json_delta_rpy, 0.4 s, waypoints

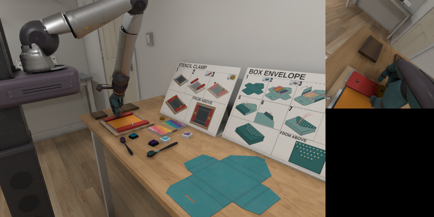R 357 216 37, -1 -1 -100, 6 100 -1, 22, tips 16 21 124, 15 73 125, 7 44 74, -10 40 66, -21 39 60. Base. Camera -23 -863 419, 50 80 -32, 83 -55 -8

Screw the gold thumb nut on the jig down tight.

{"arm": {"position": {"x": 9.4, "y": -3.8, "z": 2.0}, "rotation": {"roll": 0.3, "pitch": -0.7, "yaw": 47.4}, "thumb": {"thumb_x": -0.1, "thumb_y": 0.1, "thumb_z": 0.0}, "index": {"index_x": 0.0, "index_y": -0.4, "index_z": 0.0}, "middle": {"middle_x": 0.0, "middle_y": 0.1, "middle_z": 0.2}, "ring": {"ring_x": -0.1, "ring_y": 0.0, "ring_z": -0.4}, "little": {"little_x": 0.7, "little_y": -0.2, "little_z": -0.4}}, "base": {"forward": 0.2, "left": 0.2, "turn_left": 0.0}}
